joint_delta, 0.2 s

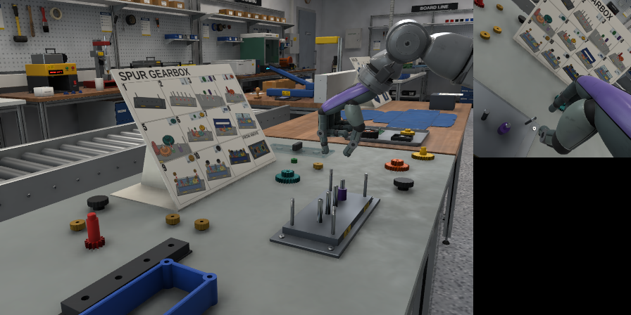R joints -35 111 54 -9 -75 14, 554 344 954, -1 0 -100, 94 35 -1, 11, tips 15 27 121, 15 71 123, 6 36 87, -9 32 78, -18 32 70. Torso joints 467. Base. Camera 78 961 1137, 77 -59 -25, -61 -79 -2

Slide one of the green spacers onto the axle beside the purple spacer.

R551510525525500452494t500506499i500495500m500499497r500499497l500500499 B500500500
